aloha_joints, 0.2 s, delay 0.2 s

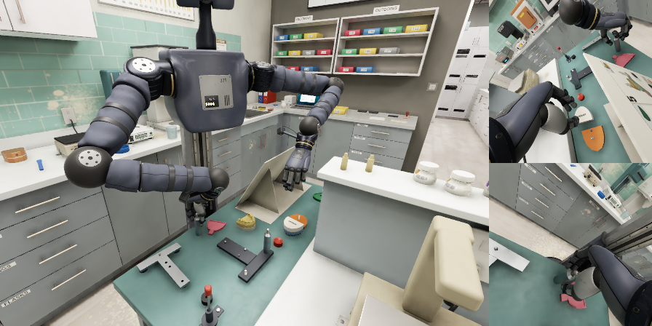R joints 52 37 -99 113 84 -88 -112, 227 -151 64, -1 0 -100, -98 -19 1, 28, tips 15 25 124, 23 68 125, 6 68 126, -10 40 66, -22 39 60. L joints 72 68 -106 131 58 -34 8, 358 160 171, 0 0 -100, -44 90 0, 16, tips 15 -31 124, 24 -62 126, 7 -62 126, -10 -40 66, -21 -39 59. Torso joints 904. Base. Camera 867 -377 566, -77 51 -39, 55 84 1
[1.264, 1.187, -1.850, 2.285, 1.009, -0.596, 0.136, 0.17, 0.015, -0.031, 0.124, 0.024, -0.062, 0.126, 0.007, -0.062, 0.126, -0.010, -0.040, 0.066, -0.021, -0.039, 0.059, 0.907, 0.649, -1.735, 1.975, 1.458, -1.527, -1.959, 0.30, 0.015, 0.025, 0.124, 0.023, 0.068, 0.125, 0.006, 0.068, 0.126, -0.010, 0.040, 0.066, -0.022, 0.039, 0.060, 0.904, 0.000, 0.000, 0.000]

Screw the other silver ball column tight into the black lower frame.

[1.264, 1.187, -1.850, 2.285, 1.009, -0.596, 0.136, 0.17, 0.015, -0.032, 0.124, 0.024, -0.063, 0.126, 0.007, -0.062, 0.126, -0.010, -0.040, 0.066, -0.021, -0.039, 0.059, 0.907, 0.650, -1.735, 1.977, 1.457, -1.528, -1.958, 0.13, 0.015, 0.033, 0.124, 0.023, 0.060, 0.125, 0.007, 0.059, 0.126, -0.010, 0.040, 0.066, -0.021, 0.039, 0.060, 0.904, 0.000, 0.000, 0.000]
